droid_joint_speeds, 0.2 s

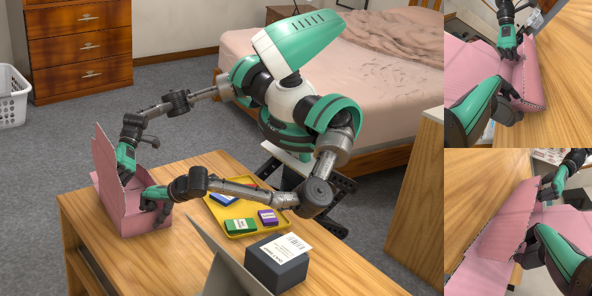R joints 77 34 -55 86 65 -51 -54, 706 -87 838, 63 -8 -77, 15 99 3, 0, tips 9 38 124, 22 47 122, 7 45 65, -10 42 58, -22 41 52. L joints 81 34 -48 72 89 -68 -56, 683 127 852, 27 -10 -96, -22 96 -16, 13, tips 8 -25 124, 16 -57 124, 6 -49 69, -10 -43 57, -22 -40 53. Torso joints 132. Base. Camera 1216 1119 1717, -53 -69 -49, -82 57 7

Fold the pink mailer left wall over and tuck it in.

[0.00, 0.00, 0.00, 0.00, 0.00, 0.00, 0.00, 1.00, 0.004, 0.028, -0.015, 0.005, -0.020, -0.015, 0.000, 0.001, -0.006, 0.000, 0.000, 0.000, 0.000, 0.000, 0.000, 0.07, -0.02, 0.02, -0.02, 0.00, -0.06, 0.03, 0.82, 0.003, 0.027, 0.003, -0.004, -0.031, 0.003, 0.000, 0.000, 0.000, 0.000, 0.002, 0.014, 0.000, -0.001, 0.006, 0.001, -0.002, 0.000, 0.00]
